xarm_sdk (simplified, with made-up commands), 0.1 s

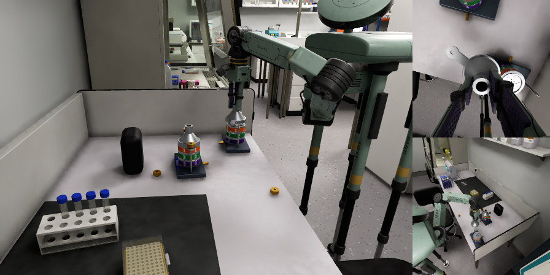R 563 -38 1012, 0 1 -100, 13 -99 -1, 26. Base. Camera 957 966 1312, -25 -89 -38, -97 26 1
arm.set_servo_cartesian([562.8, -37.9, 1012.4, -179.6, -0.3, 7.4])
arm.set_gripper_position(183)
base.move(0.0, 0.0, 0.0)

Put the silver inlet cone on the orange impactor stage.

arm.set_servo_cartesian([543.4, -88.4, 1013.4, -180.0, 0.0, 16.9])
arm.set_gripper_position(115)
base.move(-0.1, -0.1, 0.0)
